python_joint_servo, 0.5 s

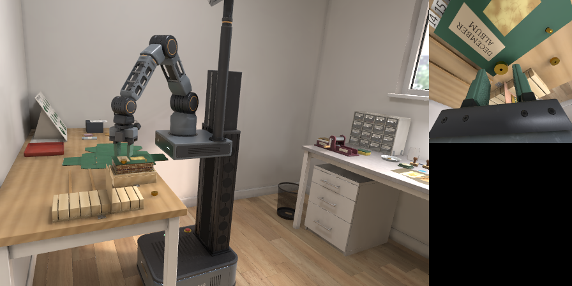R joints -35 30 112 0 37 157, 408 242 134, 0 1 -100, -84 54 0, 39. Torso joints 551. Base. Camera 613 1355 460, -47 -85 -23, -88 47 8
arm.servo_j([-0.606, 0.529, 1.959, 0.005, 0.647, 2.740])
arm.gripper.move(0.039)
torso.move(0.551)
base.move(0.000, 0.000, 0.000)

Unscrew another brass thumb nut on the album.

arm.servo_j([-0.609, 0.600, 1.952, 0.004, 0.582, 2.733])
arm.gripper.move(0.000)
